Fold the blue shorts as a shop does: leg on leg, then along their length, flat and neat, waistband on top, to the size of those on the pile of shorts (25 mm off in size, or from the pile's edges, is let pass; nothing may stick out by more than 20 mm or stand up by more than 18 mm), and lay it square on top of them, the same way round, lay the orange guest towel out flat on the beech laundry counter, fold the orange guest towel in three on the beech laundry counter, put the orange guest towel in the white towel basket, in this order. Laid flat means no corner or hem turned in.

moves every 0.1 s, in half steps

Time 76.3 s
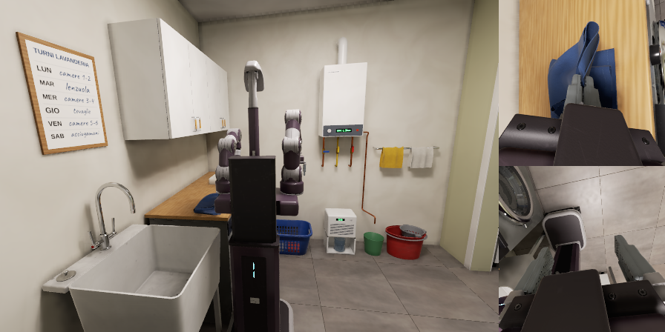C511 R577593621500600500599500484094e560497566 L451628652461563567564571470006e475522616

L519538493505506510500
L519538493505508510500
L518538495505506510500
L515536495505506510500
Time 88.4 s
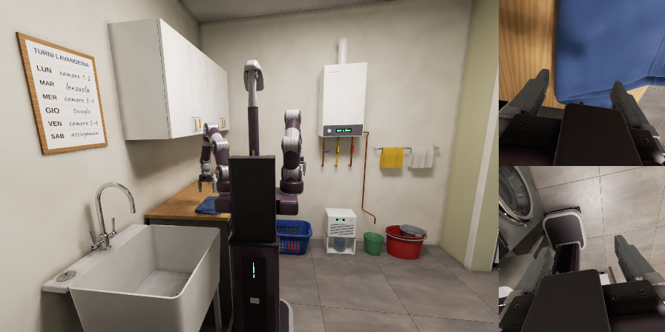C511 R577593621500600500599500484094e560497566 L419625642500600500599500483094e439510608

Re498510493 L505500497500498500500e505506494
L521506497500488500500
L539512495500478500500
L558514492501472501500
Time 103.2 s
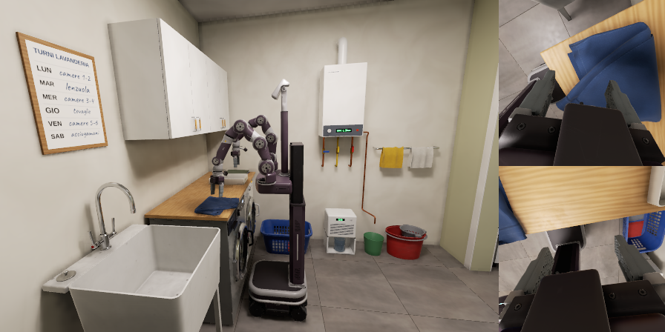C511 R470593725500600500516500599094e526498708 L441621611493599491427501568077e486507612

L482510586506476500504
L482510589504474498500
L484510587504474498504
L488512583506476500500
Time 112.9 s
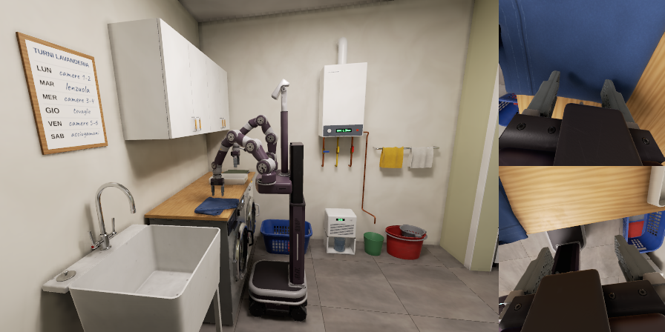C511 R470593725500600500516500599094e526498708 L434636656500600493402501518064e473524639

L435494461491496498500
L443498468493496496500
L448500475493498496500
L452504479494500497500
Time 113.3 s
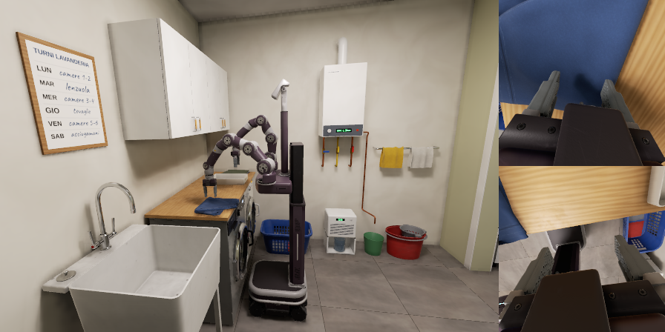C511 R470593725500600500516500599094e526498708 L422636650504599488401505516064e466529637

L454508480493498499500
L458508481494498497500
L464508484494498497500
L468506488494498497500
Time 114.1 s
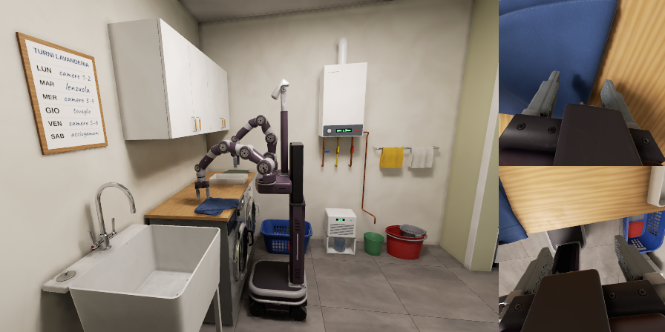C511 R470593725500600500516500599094e526498708 L411639645507598482401510513064e458541636

hold
hold
L501500499
L501504499
L500508500
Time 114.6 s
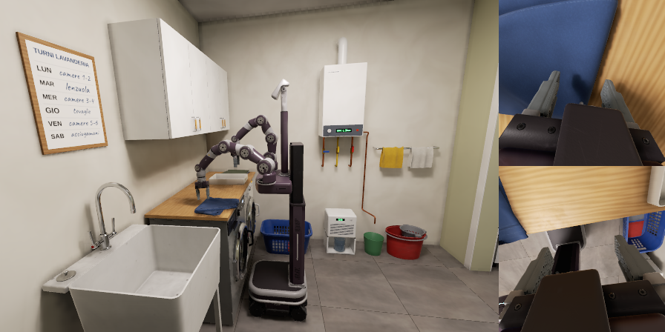C511 R470593725500600500516500599094e526498708 L411639645507598482401510513064e458541636

L500510500
L499510499
L500510497
L500510497
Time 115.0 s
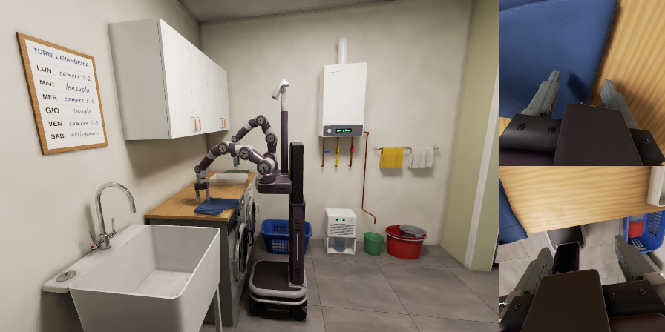C511 R470593725500600500516500599094e526498708 L410642645507598482401510513064e457543636

L501510499
L500510500
L500510500
L499510499
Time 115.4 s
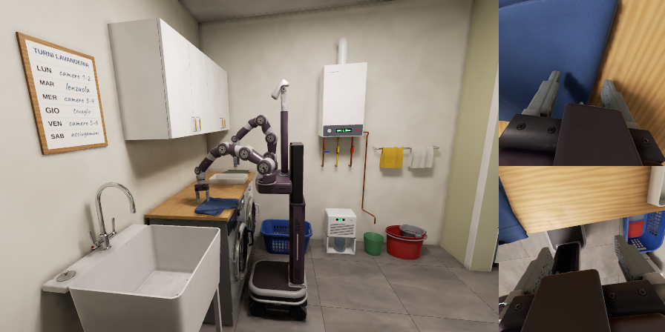C511 R470593725500600500516500599094e526498708 L410644645507598482401510513064e456545636

L499510499500498500500
L499510499
L500510500
L501510499
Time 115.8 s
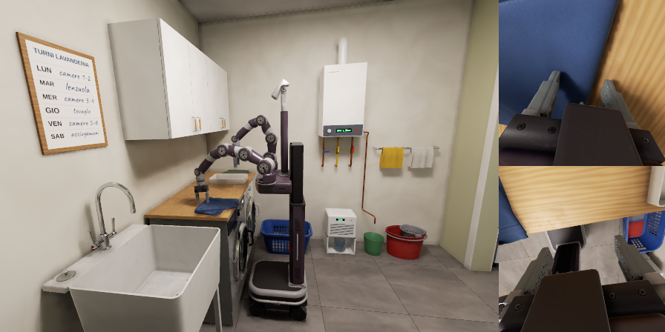C511 R470593725500600500516500599094e526498708 L409647645508598482401510512064e455547636

L501510499
L499508499
L500506500
hold
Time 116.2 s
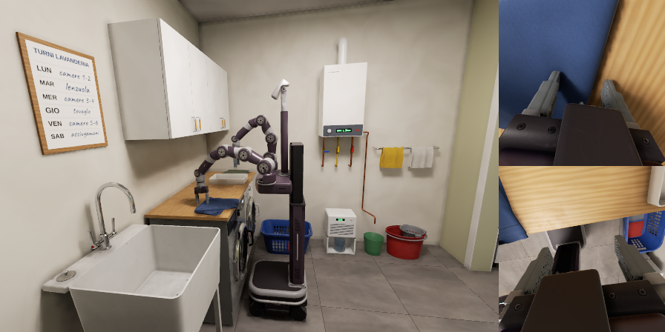C511 R470593725500600500516500599094e526498708 L409649645508598482401510512064e455549637

hold
hold
L501498499
L501500499
L501502499
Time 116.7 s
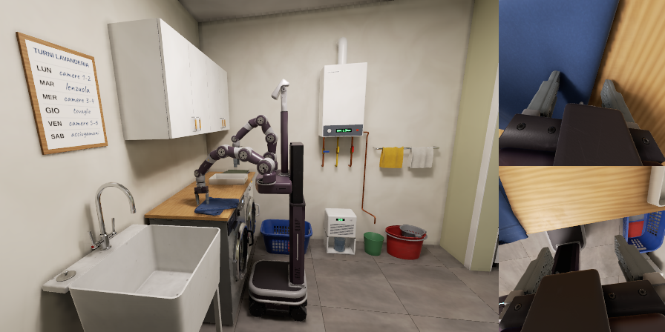C511 R470593725500600500516500599094e526498708 L409649645508598482401510512064e455549637

L501504499
hold
L501504499
hold
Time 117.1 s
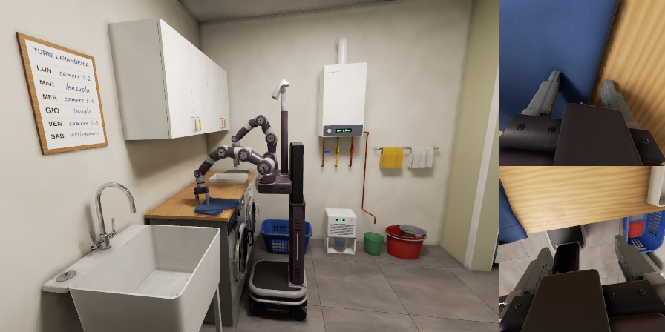C511 R470593725500600500516500599094e526498708 L409650645508598482401510512064e454550637

hold
L503500500
L503502500
L504502498500500500494
L505502497
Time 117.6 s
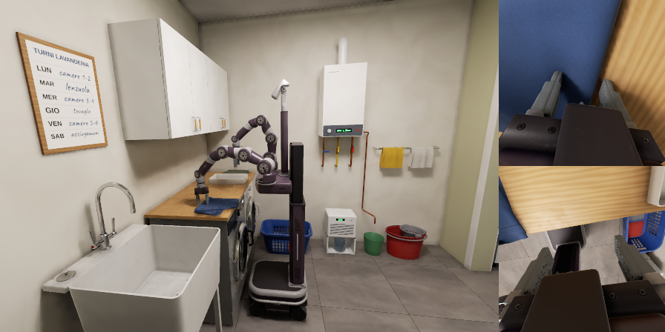C511 R470593725500600500516500599094e526498708 L409650645508598482401510513058e454550637

L507502498500500500494
L507502498
L507502498499500501494
L508502497
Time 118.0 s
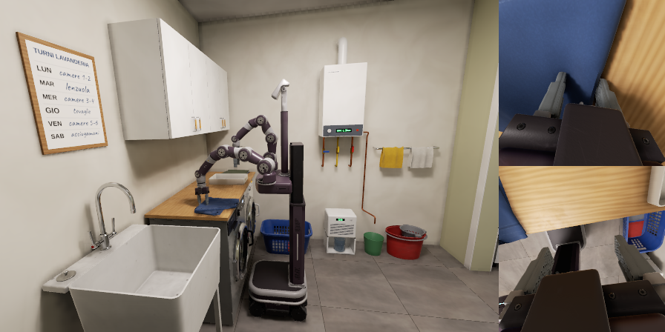C511 R470593725500600500516500599094e526498708 L410650645508598481401510512046e455549637

L508502497500500500491
L510504498
L508504497500500500496
L510502498
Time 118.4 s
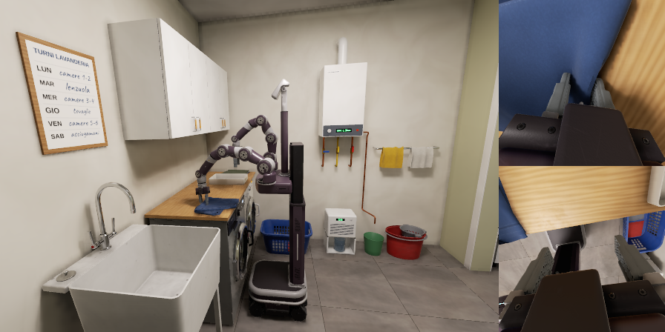C511 R470593725500600500516500599094e526498708 L412650645508598481401511512034e455548637

L510502498500500503492
L510504498
L510504498500500500494
L510502498
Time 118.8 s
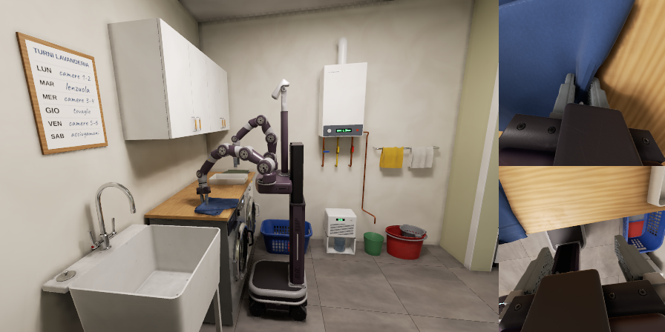C511 R470593725500600500516500599094e526498708 L413650645508598482401510513023e456547637

L511504497499500499492
L511504497
L511504497500500500492
L508504497500500500492
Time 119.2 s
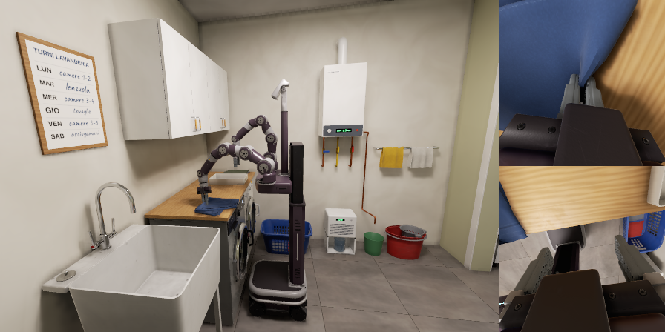C511 R470593725500600500516500599094e526498708 L414650645507598482401510513011e456546637

L507506495500500500494
L505504497499500499494
L505504497500500497495
L503504497501500499495
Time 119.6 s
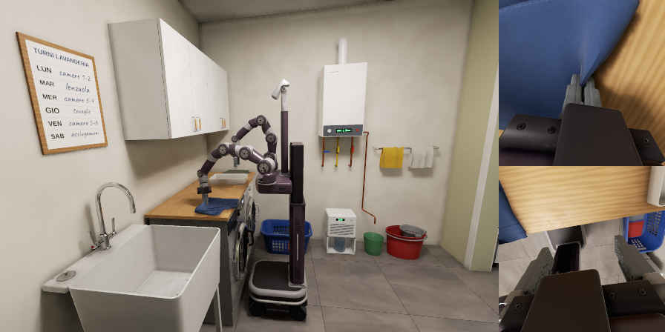C511 R470593725500600500516500599094e526498708 L415649645508598481401510513007e457545637

L503504497500500500500
hold
hold
L503502497
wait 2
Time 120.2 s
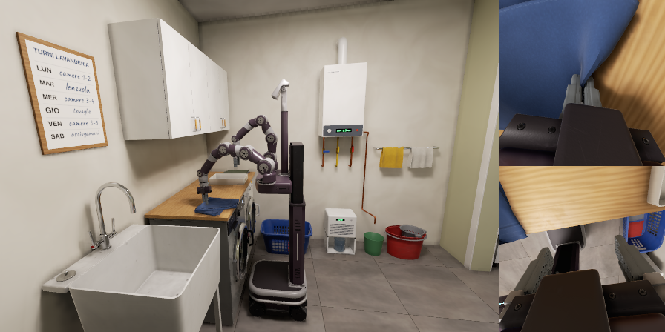C511 R470593725500600500516500599094e526498708 L415649645508598481401510512007e457545637

L507486498500500503500
L511470497502500504500
L517456496500502506500
L521448495500500506500
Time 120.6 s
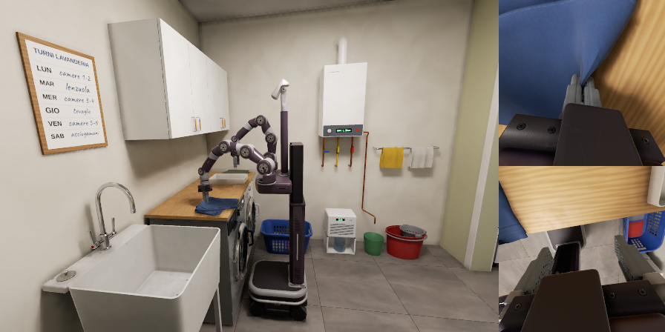C511 R470593725500600500516500599094e526498708 L416644644505598482401507513007e460539636

L522442496500500506500
L522440496502500507500
L528438496502500510500
L532436494502500513500
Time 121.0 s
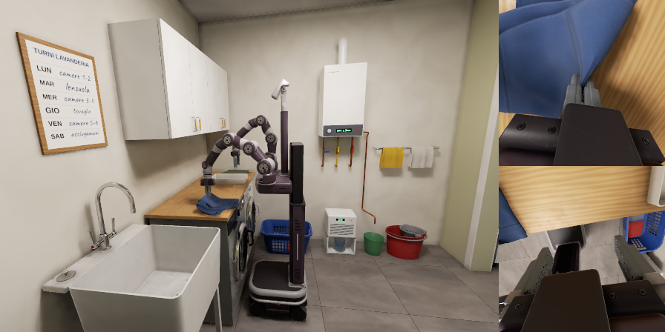C511 R470593725500600500516500599094e526498708 L421632644499599483401501513007e467527634

L539432492501500514500
L543430490502500515500
L548428492502500515500
L548428492502500515500
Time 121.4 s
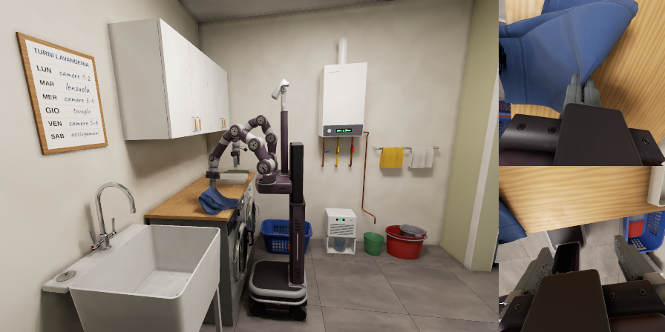C511 R470593725500600500516500599094e526498708 L430618642487598485401489513007e481513630

L545430492501500517500
L543430490501498517500
L541432491501498514500
L539432492502500513500
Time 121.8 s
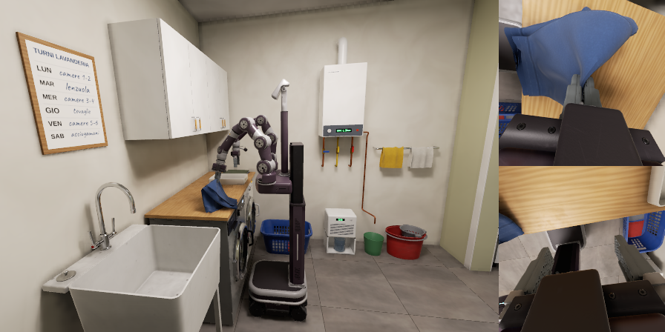C511 R470593725500600500516500599094e526498708 L438605640476596486403478513007e498503624

L538432491501500511500
L538430491501500511500
L536432489501500511500
Re500502500 L535434491502500513500e566476465
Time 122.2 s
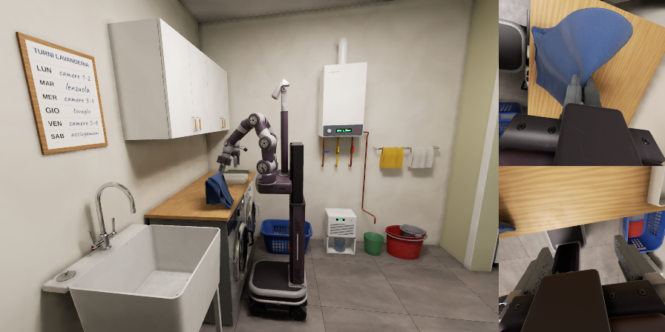C511 R470593725500600500516500599094e526498708 L446591638468594487406469513007e513497617

L532438491502498513500e562480464
Re501502499 L529444491502498513500e553486467
Re501504499 L525454493501500511500e546492469
L518462495501500511500
